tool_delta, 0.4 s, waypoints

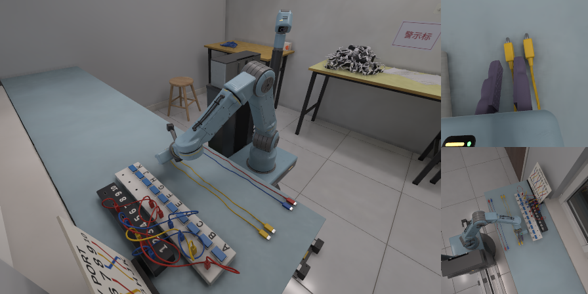R -206 522 644, -57 61 55, 69 -1 72, 16. Base. Camera 555, 1 60 80, 100 -2 0

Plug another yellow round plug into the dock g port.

R499499525500500500500 B499500500
